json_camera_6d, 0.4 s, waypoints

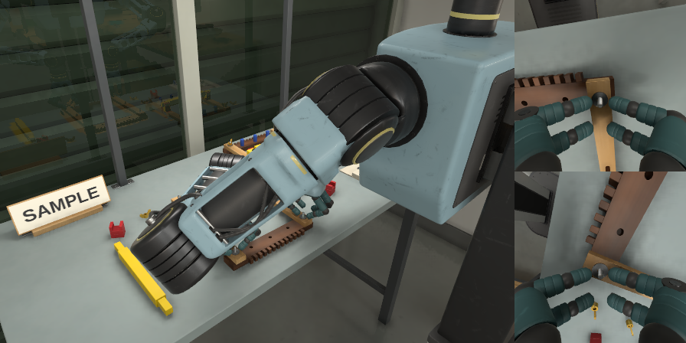R 130 118 1020, -1 86 50, -89 -24 39, 17, tips 19 -17 109, 19 17 109, -19 16 109, -19 -16 109. L -61 186 900, 0 86 51, -84 27 -46, 17, tips 19 17 109, 19 -17 109, -19 -16 109, -19 16 109. Base. Camera 641, 1 -86 -50
{"right": {"position": [0.130, 0.118, 1.020], "rotation": [-0.458, 0.444, -0.770, -0.889, -0.237, 0.392], "gripper": 0.017, "thumb": [0.019, -0.017, 0.109], "index": [0.019, 0.017, 0.109], "middle": [-0.019, 0.016, 0.109], "ring": [-0.019, -0.016, 0.109]}, "left": {"position": [-0.061, 0.186, 0.900], "rotation": [0.536, 0.427, -0.728, -0.844, 0.269, -0.464], "gripper": 0.017, "thumb": [0.019, 0.017, 0.109], "index": [0.019, -0.017, 0.109], "middle": [-0.019, -0.016, 0.109], "ring": [-0.019, 0.016, 0.109]}, "base": [0.000, 0.000, 0.000]}

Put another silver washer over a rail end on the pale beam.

{"right": {"position": [0.136, 0.073, 1.002], "rotation": [-0.458, 0.444, -0.770, -0.889, -0.238, 0.391], "gripper": 0.019, "thumb": [0.019, -0.018, 0.109], "index": [0.019, 0.017, 0.109], "middle": [-0.019, 0.018, 0.110], "ring": [-0.019, -0.018, 0.109]}, "left": {"position": [-0.059, 0.141, 0.876], "rotation": [0.423, 0.458, -0.782, -0.906, 0.208, -0.368], "gripper": 0.019, "thumb": [0.019, 0.018, 0.109], "index": [0.019, -0.018, 0.109], "middle": [-0.019, -0.018, 0.109], "ring": [-0.019, 0.018, 0.109]}, "base": [0.000, 0.000, 0.000]}
